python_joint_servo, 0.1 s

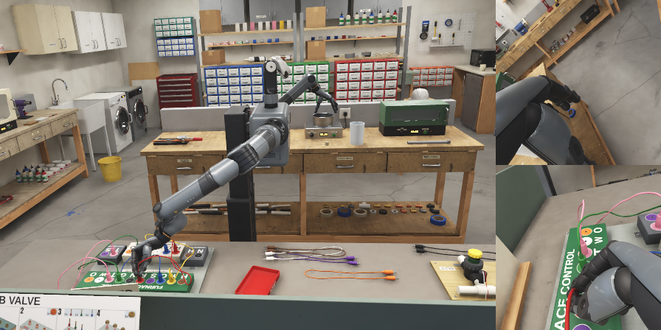R joints -34 90 -114 79 -37 -27 -14, -379 -670 80, -1 -73 -68, -97 18 -17, 0, tips 18 37 123, 24 48 123, 6 45 64, -14 42 56. L joints -30 64 65 106 86 -92 -12, 333 635 359, 0 0 -100, -100 0 0, 96, tips 17 13 122, 29 -106 123, 6 -107 125, -18 -107 121. Torso joints 756. Base. Camera 192 -1758 868, -14 93 -33, 99 13 -5
right.servo_j([-0.585, 1.579, -1.995, 1.372, -0.654, -0.475, -0.247])
right.gripper.move(0.000)
right.move_thumb(0.018, 0.037, 0.123)
right.move_index(0.024, 0.048, 0.123)
right.move_middle(0.006, 0.045, 0.064)
right.move_ring(-0.014, 0.042, 0.056)
left.servo_j([-0.525, 1.125, 1.141, 1.856, 1.506, -1.599, -0.217])
left.gripper.move(0.096)
left.move_thumb(0.017, 0.013, 0.122)
left.move_index(0.029, -0.106, 0.123)
left.move_middle(0.006, -0.107, 0.125)
left.move_ring(-0.018, -0.107, 0.121)
torso.move(0.756)
base.move(0.000, 0.000, 0.000)

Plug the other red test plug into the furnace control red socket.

right.servo_j([-0.586, 1.562, -1.991, 1.351, -0.658, -0.461, -0.241])
right.gripper.move(0.001)
right.move_thumb(0.019, 0.050, 0.119)
right.move_index(0.023, 0.040, 0.119)
right.move_ring(-0.013, 0.043, 0.056)
left.servo_j([-0.527, 1.121, 1.148, 1.863, 1.507, -1.603, -0.215])
